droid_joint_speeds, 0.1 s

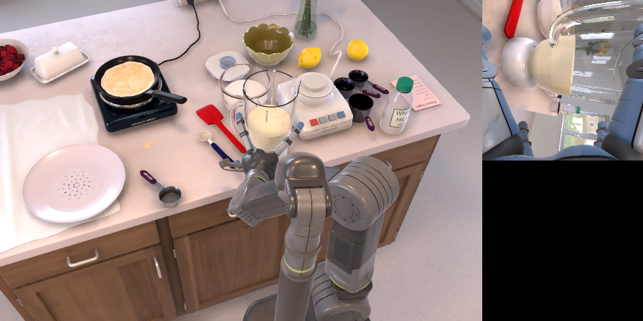R joints -75 -4 -50 146 68 -66 9, 474 -21 114, 83 -54 -17, -28 -66 70, 150, tips 0 -113 127, 114 0 129, 0 114 129, -114 0 129. Camera -367 368 1119, 61 -22 -76, -35 -94 0

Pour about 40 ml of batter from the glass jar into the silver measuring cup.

[0.22, 0.45, -0.09, -0.03, -0.56, 0.09, 0.63, 0.00, 0.000, 0.000, 0.000, 0.000, 0.000, 0.000, 0.000, 0.000, 0.000, 0.000, 0.000, 0.000]
